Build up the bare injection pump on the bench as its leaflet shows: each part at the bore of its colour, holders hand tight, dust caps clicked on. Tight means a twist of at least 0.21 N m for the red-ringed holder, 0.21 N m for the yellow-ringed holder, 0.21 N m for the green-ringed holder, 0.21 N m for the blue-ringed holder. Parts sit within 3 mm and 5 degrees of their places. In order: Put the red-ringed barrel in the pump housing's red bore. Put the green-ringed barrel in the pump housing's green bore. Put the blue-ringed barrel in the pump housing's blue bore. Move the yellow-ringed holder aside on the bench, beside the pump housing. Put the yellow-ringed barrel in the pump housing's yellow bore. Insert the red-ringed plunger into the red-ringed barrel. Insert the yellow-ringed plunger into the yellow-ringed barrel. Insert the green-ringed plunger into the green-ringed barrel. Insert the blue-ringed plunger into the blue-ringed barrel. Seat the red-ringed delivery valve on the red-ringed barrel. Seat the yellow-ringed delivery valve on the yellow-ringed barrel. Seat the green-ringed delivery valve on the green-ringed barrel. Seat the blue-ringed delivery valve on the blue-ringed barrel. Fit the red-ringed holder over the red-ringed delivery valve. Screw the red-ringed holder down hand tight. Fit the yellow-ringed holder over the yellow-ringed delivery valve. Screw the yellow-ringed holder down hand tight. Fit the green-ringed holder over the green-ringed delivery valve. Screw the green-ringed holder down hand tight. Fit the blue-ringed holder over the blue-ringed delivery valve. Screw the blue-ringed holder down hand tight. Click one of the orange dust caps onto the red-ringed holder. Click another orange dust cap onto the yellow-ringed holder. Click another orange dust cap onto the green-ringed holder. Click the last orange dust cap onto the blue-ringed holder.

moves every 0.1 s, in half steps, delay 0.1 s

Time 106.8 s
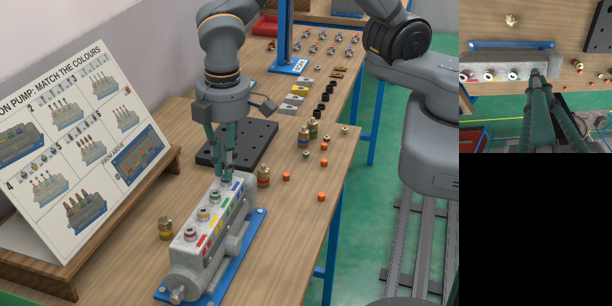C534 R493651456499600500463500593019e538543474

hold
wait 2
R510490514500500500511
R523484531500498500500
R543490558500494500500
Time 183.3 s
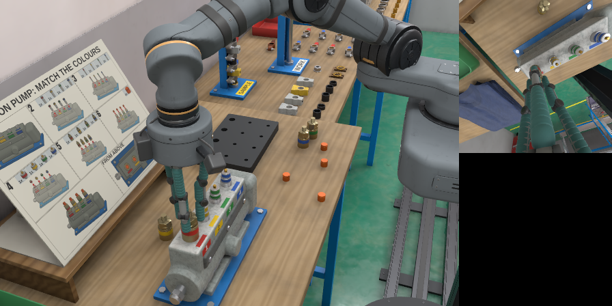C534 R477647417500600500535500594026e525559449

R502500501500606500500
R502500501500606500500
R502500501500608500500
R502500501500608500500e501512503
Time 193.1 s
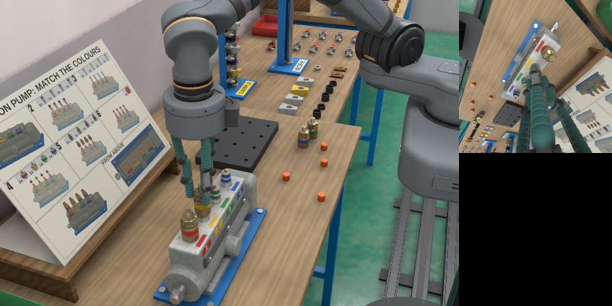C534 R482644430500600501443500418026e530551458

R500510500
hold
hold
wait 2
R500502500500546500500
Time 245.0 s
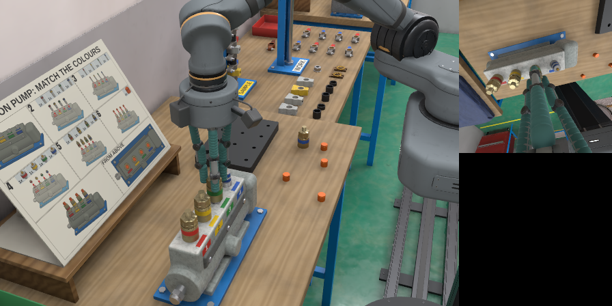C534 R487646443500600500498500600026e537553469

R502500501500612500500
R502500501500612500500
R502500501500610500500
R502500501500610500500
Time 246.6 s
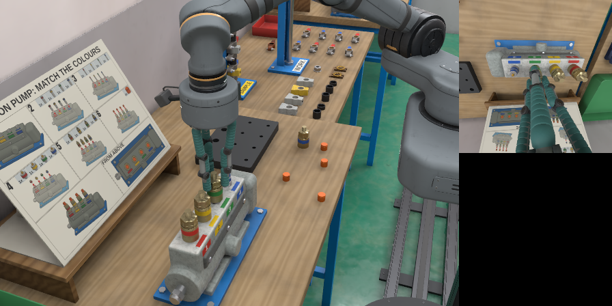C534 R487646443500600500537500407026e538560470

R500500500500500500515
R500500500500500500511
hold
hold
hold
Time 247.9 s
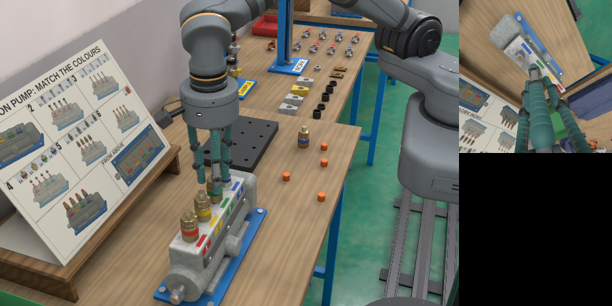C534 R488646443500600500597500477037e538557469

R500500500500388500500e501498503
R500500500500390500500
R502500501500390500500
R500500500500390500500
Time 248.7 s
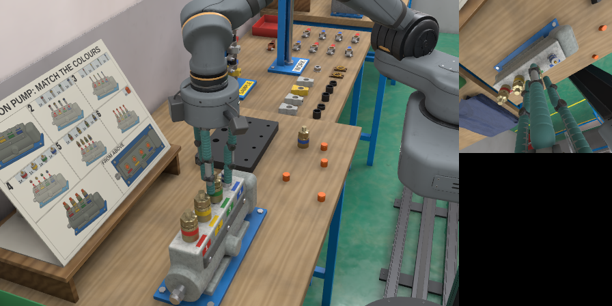C534 R487646443500600500504500600037e537553469

R500500500500388500500e496500499
R500500500500390500500
R500500500502390501500
R500500500502390501500
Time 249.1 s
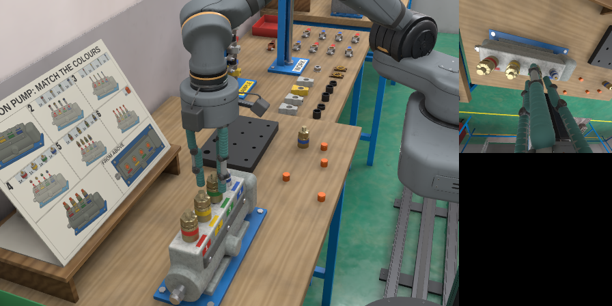C534 R488646443500600500436500577037e537552469

R500500500501390498500
R500500500501390498500
R500500500500390500500
R500500500500388500500e500504500
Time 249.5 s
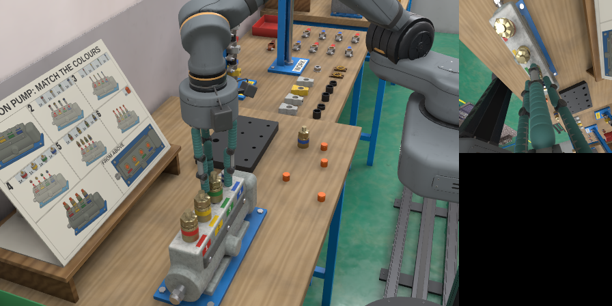C534 R487646443500600500400500505037e536551468

R499500502500390500500
R499500502500398500500
R501500498500416500500
R500500500502444501500
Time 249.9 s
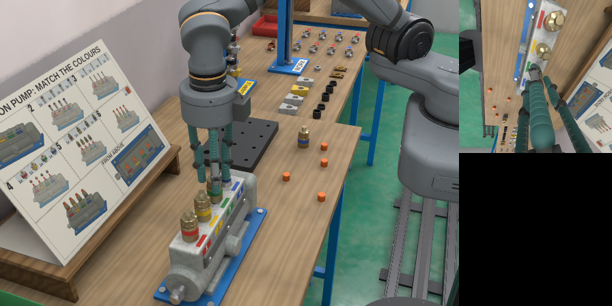C534 R487646443500600500426500433037e536550468

R500500500502476501500
R500500500500494500500
hold
R500500500500502500481
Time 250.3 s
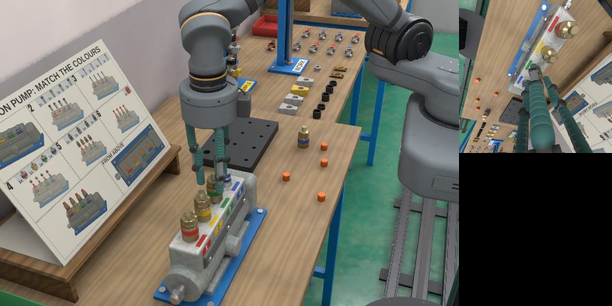C534 R487646443500600500439500421037e536550468

hold
hold
hold
hold
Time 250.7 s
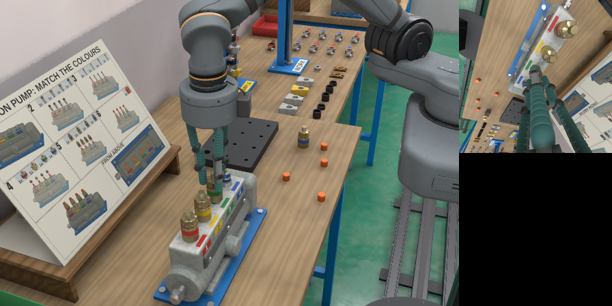C534 R487646443500600501438500421027e536550468

hold
hold
hold
hold
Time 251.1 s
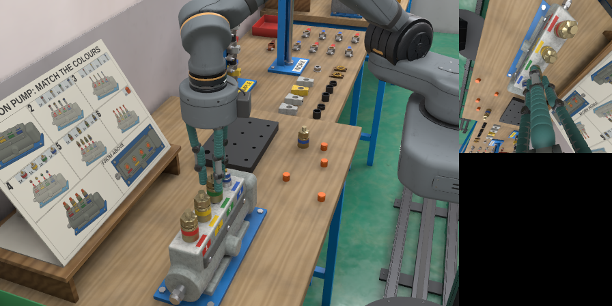C534 R487646443500600501438500421026e536550468

hold
R500500500500524500500
R500500500500568500500
R500500500500600500500
R500500500500610500500
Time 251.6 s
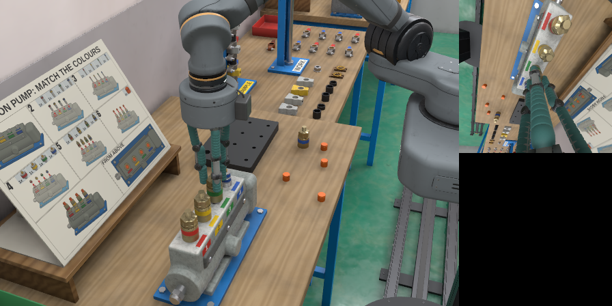C534 R487646443500600501422500438026e536550468

R500500500500610500500e501508503
R500500500500610500500
R499500502500612500500
R499500502500612500500
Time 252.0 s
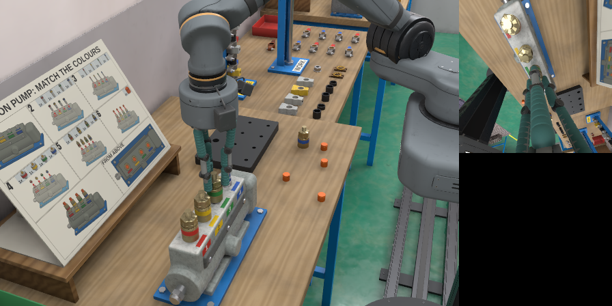C534 R487646442500600500403500525026e536551468

R499500502500612500500
R499500502500610500500e506510506
R499500502500610500500
R501500503500610500500
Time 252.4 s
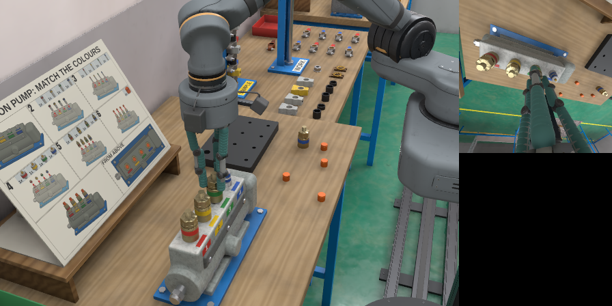C534 R487646442500600500445500583026e537552469

R501500503500612500500
R501500503500612500500
R501500503500610500500
R502500501500610500500
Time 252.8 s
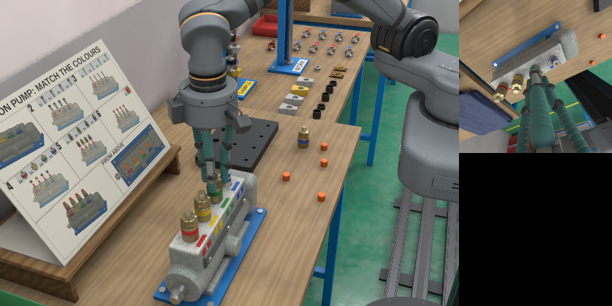C534 R487646442500600500534500594026e537554469

R502500501500610500500
R502500501500612500500e505514504
R502500501500612500500
R502500501500610500500
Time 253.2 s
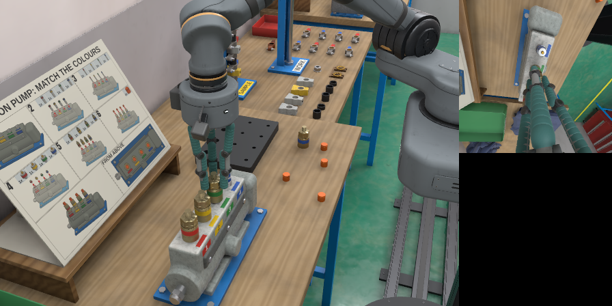C534 R487646443500600500588501548026e538555469

R502500501501610498500
R502500501501610498500
R502500501500612500500
R502500501500612500500
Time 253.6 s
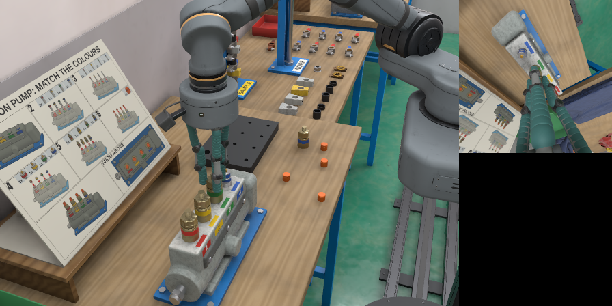C534 R487646443500600500591500458026e538557470

R502500501500602500500
R500500500500584500500
R500500500500556500500
R500500500500526500500e504510501
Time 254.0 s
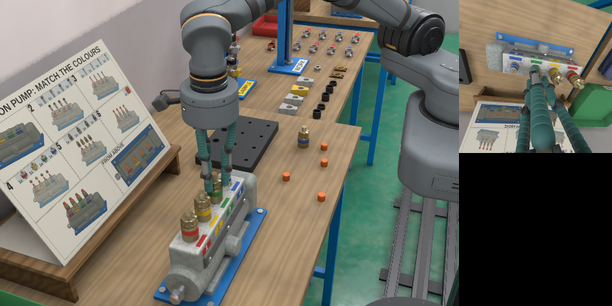C534 R487646443500600501543501410026e538558470

hold
hold
hold
R500500500500500500514
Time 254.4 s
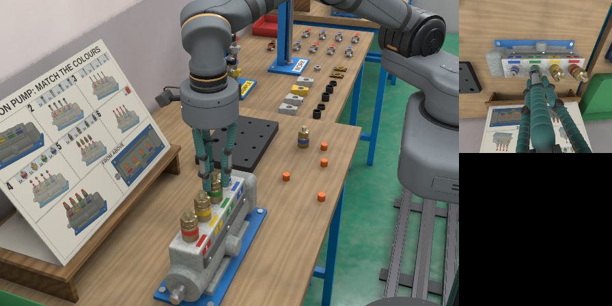C534 R487646443500600501537501407026e539559470

R500500500500500500511
hold
hold
R500500500500474500500
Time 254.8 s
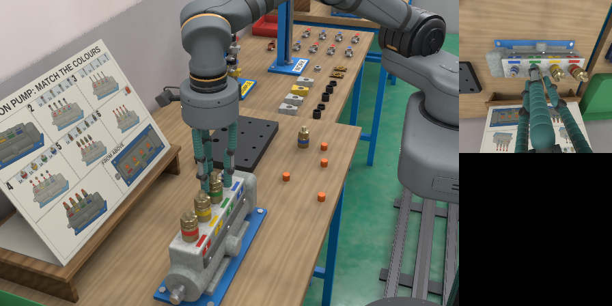C534 R487646443500600501537501407037e539559470

R500500500500430500500
R500500500500400500500
R500500500500390500500
R500500500500390500500
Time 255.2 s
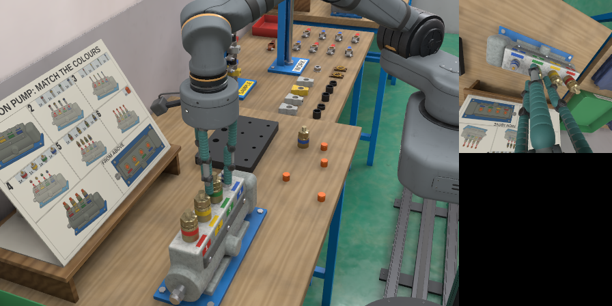C534 R487646443500600500580501440037e538557470

R500500500500390500500
R500500500500390500500
R500500500500390500500e499498502
R500500500500390500500
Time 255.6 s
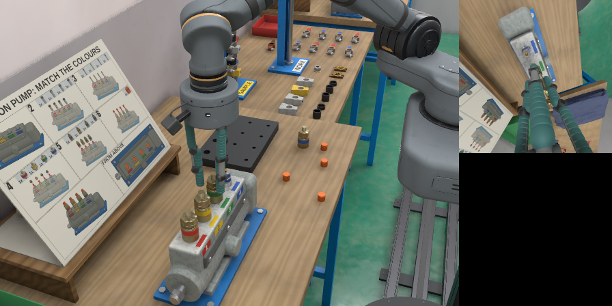C534 R487646443500600500598500518037e538555469

R500500500500390500500
R501500498500388500500
R500500500500390500500
R502500501500390500500
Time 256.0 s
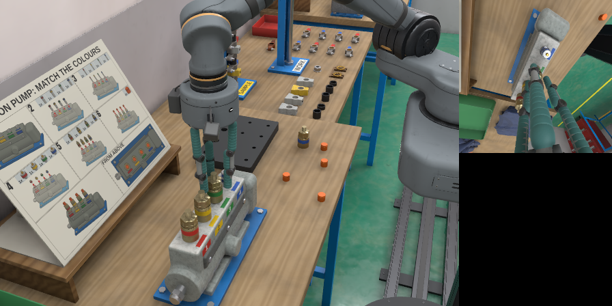C534 R487646442500600500553500585037e537554469

R499498502500390500500
R500500500500390500500e498500499
R500500500502390501500
R500500500502390501500
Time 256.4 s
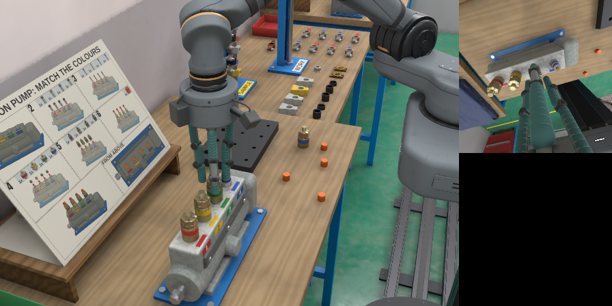C534 R487646443500600499483501599037e537553469

R500500500500390500500
R500500500500388500500
R500500500500390500500
R500500500500390500500
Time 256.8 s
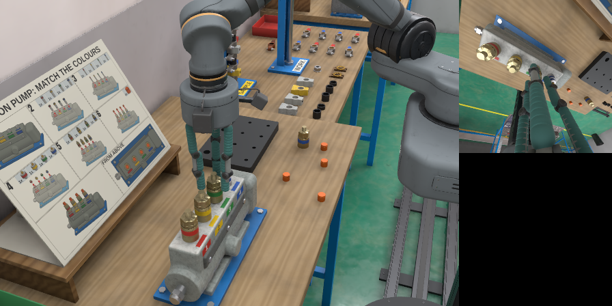C534 R487646443500600500411500545037e537551469

R500500500502390501500e499502497
R500500500502390501500
R500500500500390500500
R500500500500400500500
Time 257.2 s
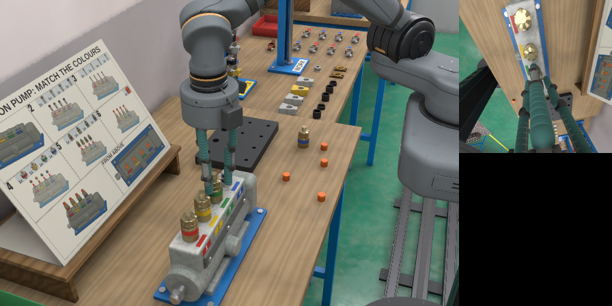C534 R487646443500600500403500474037e537551468

R498500499500416500500
R499500502502444501500
R500500500502474501500
hold
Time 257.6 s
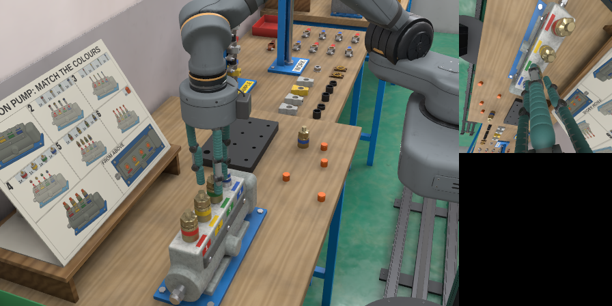C534 R487646443500600500437500422037e536550468

hold
R500500500500502500481
hold
hold
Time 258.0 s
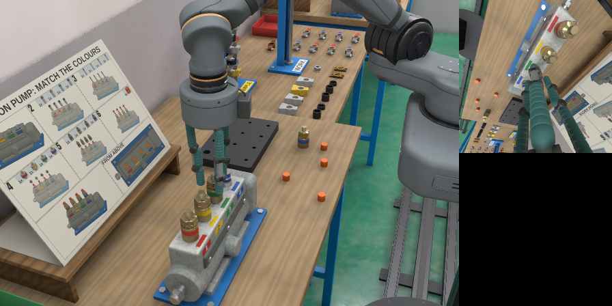C534 R487646443500600501438500421036e536550468

hold
hold
hold
hold
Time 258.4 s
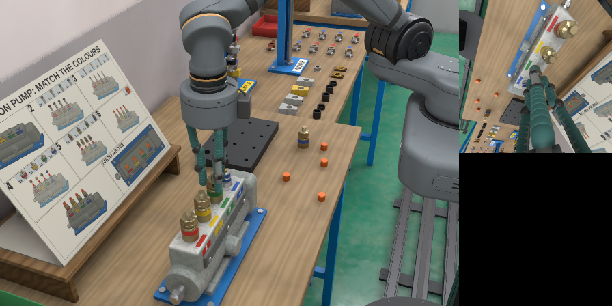C534 R487646442500600500438500422026e536550468

hold
R502500501500524500500
R502500501500568500500
R502500501500600500500
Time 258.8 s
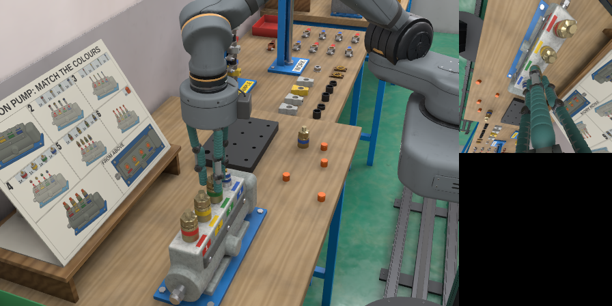C534 R487646442500600500428500431026e536550468

R502500501498610499500e502508505
R502500501498612499500
R502500501498610499500
R502500501498610499500
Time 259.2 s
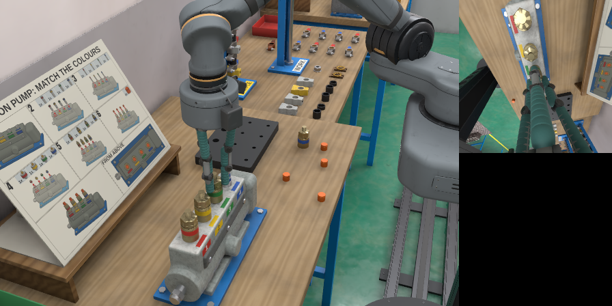C534 R487646442500600500400500506026e536551468

R502500501500610500500e503510503
R502500501500612500500
R502500501498612499500
R502500501498610499500
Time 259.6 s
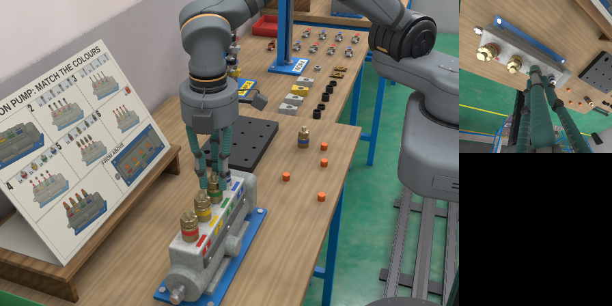C534 R487646442500600500437500577026e537552469

R502500501498612499500
R502500501500610500500
R502500501500610500500
R502500501500612500500e505512504
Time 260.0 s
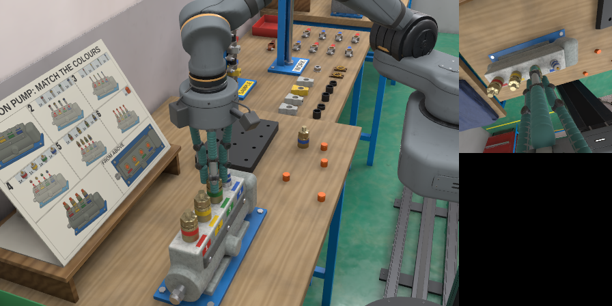C534 R487646443500600500514500599026e537553469

R502500501498612499500
R502500501498610499500
R500500500500610500500
R500500500500610500500
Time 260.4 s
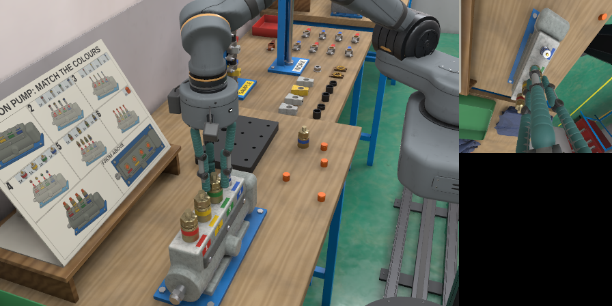C534 R487646443500600500577500564026e538555469

R500500500500612500500
R500500500500612500500
R500500500500610500500
R500500500500610500500
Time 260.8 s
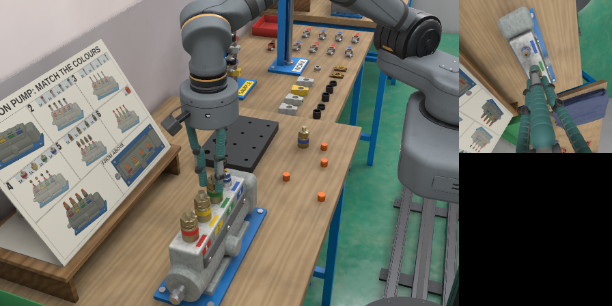C534 R487647443500600500597500476026e538556469

R500500500500610500500
R500500500500600500500
R500500500500582500500
R500500500500556500500
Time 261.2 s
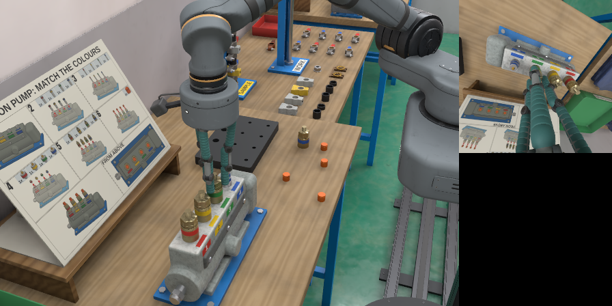C534 R487647443500600500560501420026e538557469

R500500500500526500500
hold
hold
R500500500500500500515
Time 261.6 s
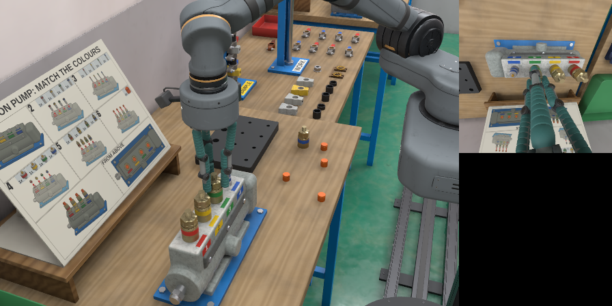C534 R487647443500600500537501407026e538558469

R500500500500500500511
hold
hold
R500500500500492500500
